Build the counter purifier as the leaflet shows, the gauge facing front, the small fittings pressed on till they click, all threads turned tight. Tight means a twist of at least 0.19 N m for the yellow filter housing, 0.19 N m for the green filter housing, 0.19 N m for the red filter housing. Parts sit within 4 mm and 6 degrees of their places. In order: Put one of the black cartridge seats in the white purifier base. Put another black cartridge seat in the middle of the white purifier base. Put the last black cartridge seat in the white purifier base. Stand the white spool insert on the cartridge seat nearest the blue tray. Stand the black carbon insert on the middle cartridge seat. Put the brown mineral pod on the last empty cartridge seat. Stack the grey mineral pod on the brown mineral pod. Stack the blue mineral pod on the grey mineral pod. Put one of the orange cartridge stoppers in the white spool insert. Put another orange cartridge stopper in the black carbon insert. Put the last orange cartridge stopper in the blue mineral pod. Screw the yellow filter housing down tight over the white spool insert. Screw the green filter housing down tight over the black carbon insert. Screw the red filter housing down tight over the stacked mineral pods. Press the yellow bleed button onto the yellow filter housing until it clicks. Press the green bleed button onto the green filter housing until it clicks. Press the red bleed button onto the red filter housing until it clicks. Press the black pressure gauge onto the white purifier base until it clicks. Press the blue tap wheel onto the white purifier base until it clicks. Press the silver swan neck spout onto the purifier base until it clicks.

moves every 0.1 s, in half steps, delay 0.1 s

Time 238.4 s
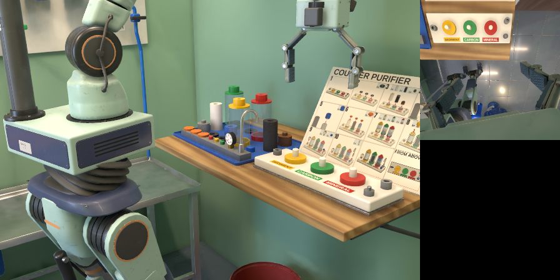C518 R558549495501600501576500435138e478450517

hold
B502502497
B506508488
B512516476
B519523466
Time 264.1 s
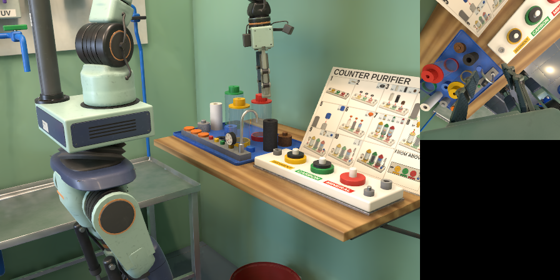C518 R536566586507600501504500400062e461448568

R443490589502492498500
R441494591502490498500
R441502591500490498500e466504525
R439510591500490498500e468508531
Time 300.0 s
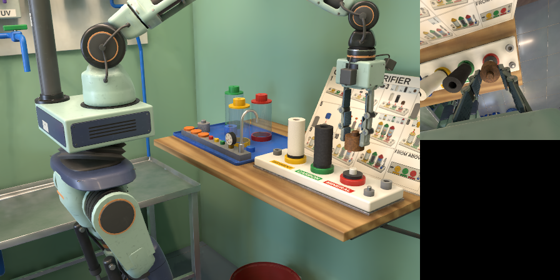C518 R586586513500600500555500417044e510480539

R500518500
R498506500
hold
hold
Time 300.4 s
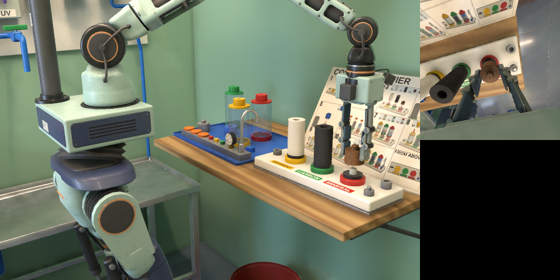C518 R586592512500600500555500417044e512483538

R500512502
R498524502
R498526502
R500522500
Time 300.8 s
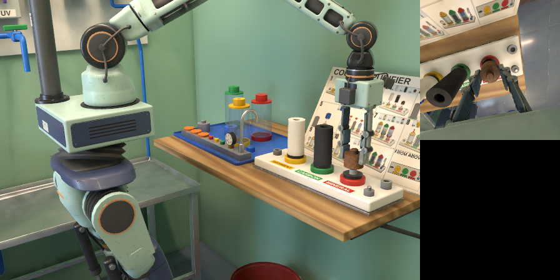C518 R585595512500600500555500417044e512484538

R500520500
R500518500
R500510502
hold
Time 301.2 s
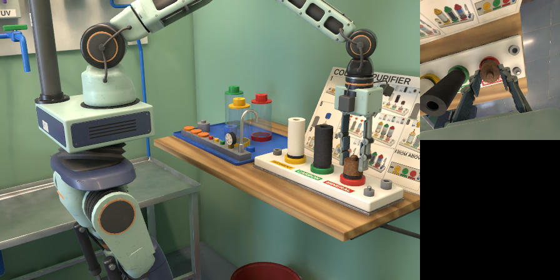C518 R585599512500600500555500417044e514486538

hold
R500500500
R500500500500500500513
hold
hold
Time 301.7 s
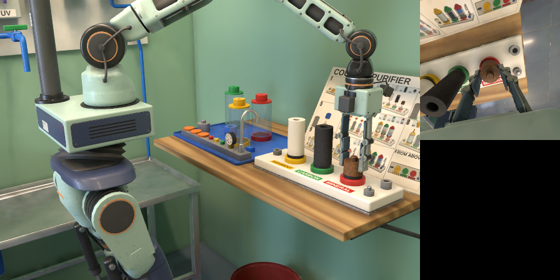C518 R586599512500600500555500417048e514486538

hold
R500498500
R500484500
R500464500
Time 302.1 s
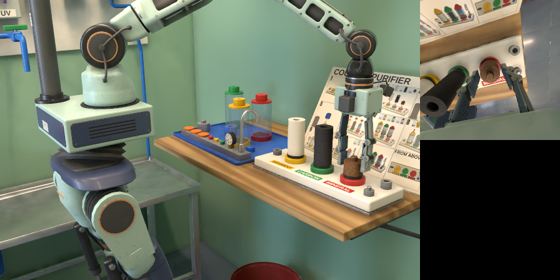C518 R586599512500600500555500417058e514486538

R498436502e483470509
R495416508e475460514
R486404523e465448519
R477404536
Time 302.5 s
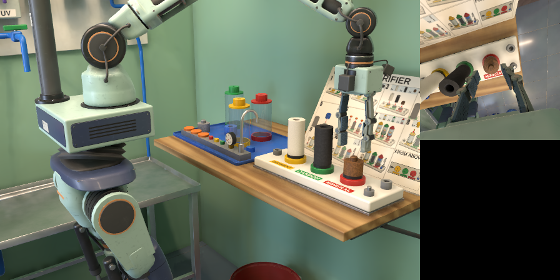C518 R585584514501600500555500417058e510480540

R466416551
R459430565
R450442576
R446452581500500502505
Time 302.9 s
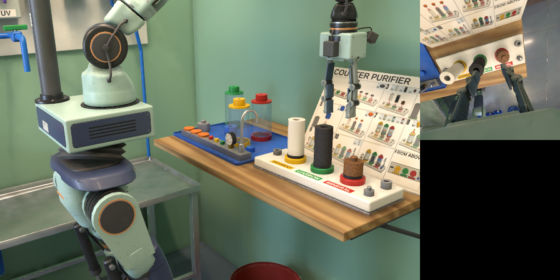C518 R577567526501600500555499417058e499467546

R442462581
R441470587
R439478587
R439484587
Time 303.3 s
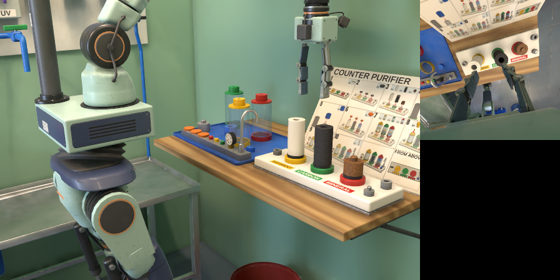C518 R564559544501600500555500417063e485456553

R437488585e444474527
R437492585
R437496587
R437500587
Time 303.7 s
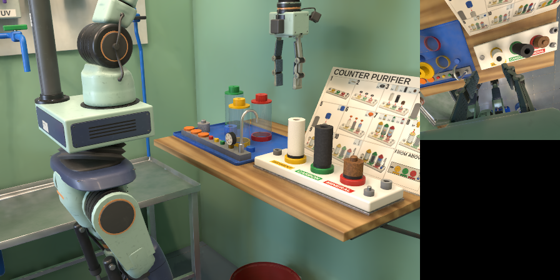C518 R550557563500600500555500417063e472450558

R439502587
R437506587500500500500
R437508587
R437510589
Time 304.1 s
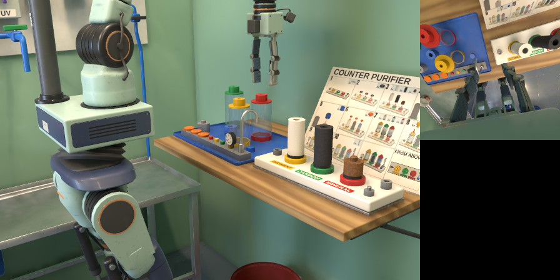C518 R536558582501600500555499417063e463446560

R439514587
R441516589
R439520591
R441522591
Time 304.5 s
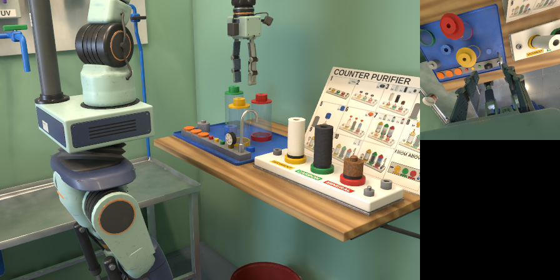C518 R523561601500600500555499417063e457446564

R445522589
R447524591e484516545
R449528590
R449532592
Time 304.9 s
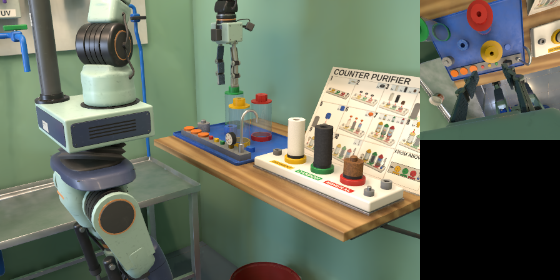C518 R511566621500600499555500416063e454449573

R453536592
R455538590
R457542590
R459546592
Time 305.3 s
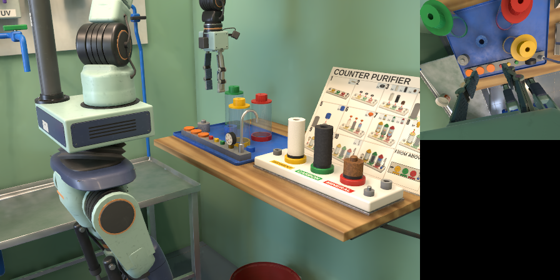C518 R500574641500600499555500417063e452455585

R465554587
R468560581502502500500
R476568570
R481572558
